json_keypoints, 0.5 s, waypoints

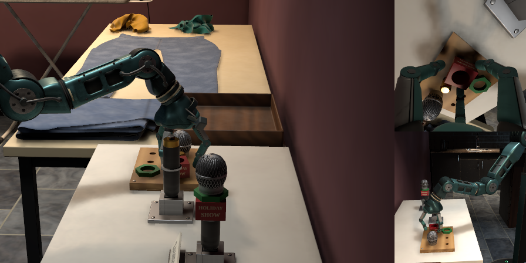R 630 -13 45, 0 0 -100, -96 27 0, 68, tips 0 -43 152, 37 21 152, -37 21 153. Base. Camera 157 -1304 605, 35 87 -33, 93 -37 1
{"arm": {"points": [630.1, -12.6, 164.9, 673.0, -24.5, 45.0, 587.9, -0.6, 44.8], "thumb": [0.0, -42.7, 152.3], "index": [36.5, 21.1, 152.3], "middle": [-37.0, 21.4, 152.6]}, "base": [0.0, 0.0, 0.000]}

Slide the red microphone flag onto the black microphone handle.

{"arm": {"points": [629.8, -12.7, 165.1, 665.2, -22.5, 45.3, 595.2, -2.7, 45.0], "thumb": [0.0, -35.3, 151.4], "index": [28.4, 16.9, 151.4], "middle": [-28.5, 15.9, 151.6]}, "base": [0.0, 0.0, 0.001]}
